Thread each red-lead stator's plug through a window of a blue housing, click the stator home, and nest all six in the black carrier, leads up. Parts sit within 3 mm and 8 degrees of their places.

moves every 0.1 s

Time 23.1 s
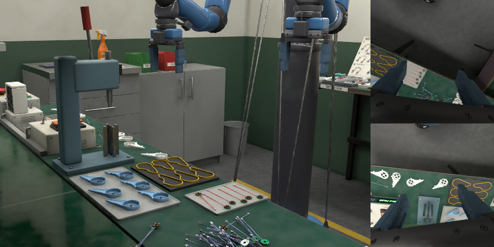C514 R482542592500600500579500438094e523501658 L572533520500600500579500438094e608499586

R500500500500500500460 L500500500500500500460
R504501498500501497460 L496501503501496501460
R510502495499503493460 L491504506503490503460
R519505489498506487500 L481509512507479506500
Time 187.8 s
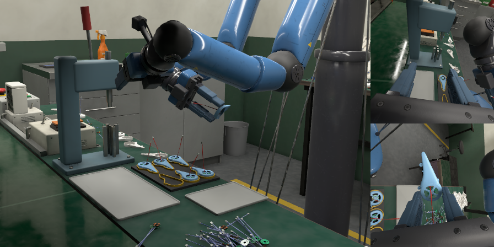C514 R518561520576555464547416472039e529531599 L465538500457546577587499549059e554530500

R489518486493476536500
R485517486494474535500
R480517487495472534500
R476516487496471533500
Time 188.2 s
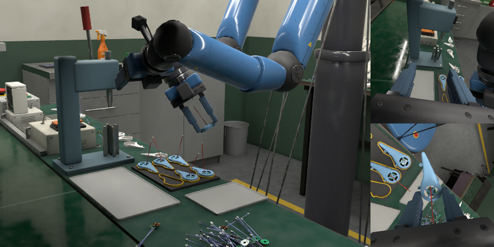C514 R510569513549586485587452508039e528526588 L465538500457546577587499549059e554530500

R471515487498470532500
R467516489500469532500
R467519490501472528500
R470524492502477523500
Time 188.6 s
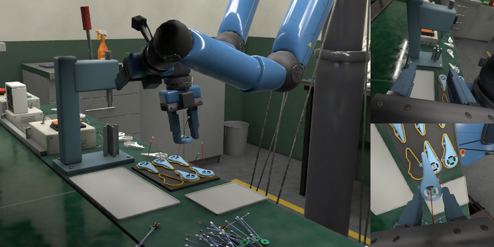C514 R496577508511599498587491548039e530521579 L465538500456546577587499549059e554530500

R479534495501485515500
R489543498500492508500
R496544500
R499539501499500501500
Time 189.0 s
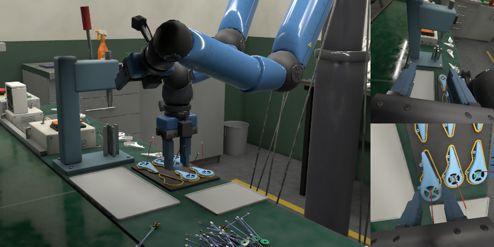C514 R492594507500600500581500558039e530519576 L465538500456547577587499549059e554530500

R500527501
R501515501
hold
R500501500
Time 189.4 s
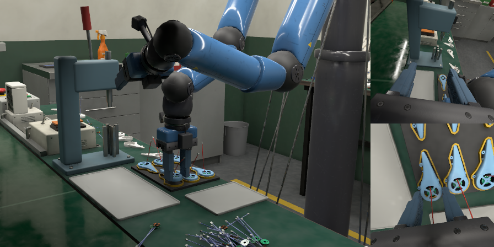C514 R492600507499600499581501558039e529518575 L465538500456546577587499549059e554530500

hold
hold
R501502501
R501504501
R500505501501501500500
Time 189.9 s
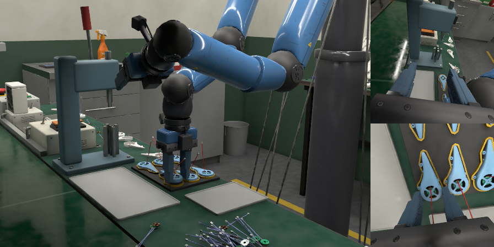C514 R492601508500600500582501558039e529518575 L465538500457546577587499549059e554530500

R500505500
R500505500
R500504500500500500510
R500501500500500500503
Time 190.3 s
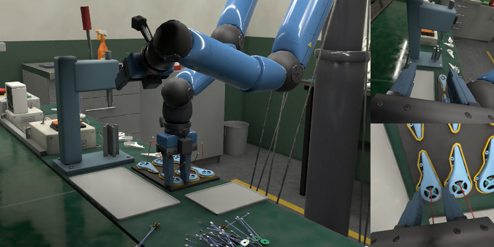C514 R492603508500600500582500557039e528516573 L465538500456546577587499549059e554530500

hold
hold
hold
hold
hold
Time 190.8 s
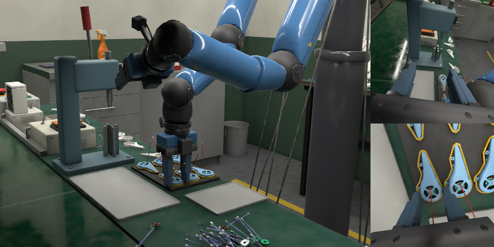C514 R492603508500600500582500557042e528516573 L465538500456546577587499549059e554530500

R500496500
R500491500
R500482500
R500473501
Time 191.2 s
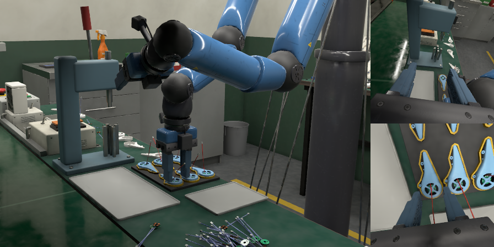C514 R492599507500600500582500557042e529518575 L465538500457546577587499549059e554530500

R500463501
R500457500500500500518
R500456500
R501461500
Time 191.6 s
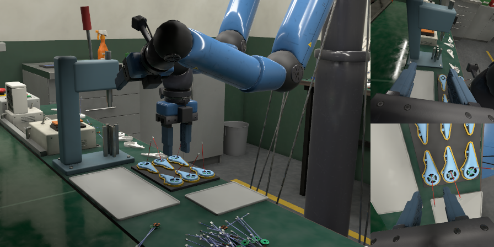C514 R492581508499600500582501557044e530521578 L465538500457546577587499549059e554530500

R501471500
R500481500
R500491500
hold
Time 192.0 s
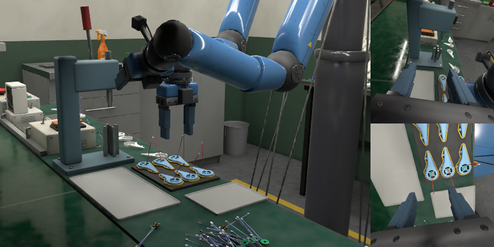C514 R492572508499600500582501557060e530520577 L465538500457546577587499549059e554530500

hold
hold
hold
hold
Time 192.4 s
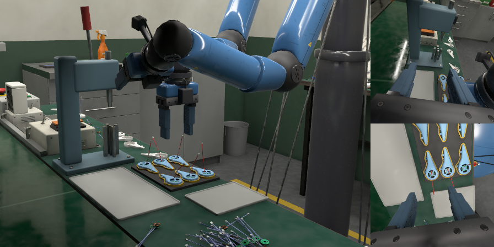C514 R492572508500600500582500557060e530520577 L465538500456546577587499549059e554530500

hold
hold
hold
hold
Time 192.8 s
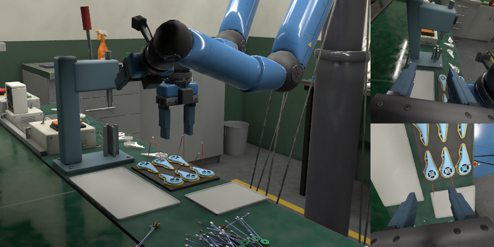C514 R492572508500600500582500557060e530520577 L465538500456546577587499549059e554530500

done
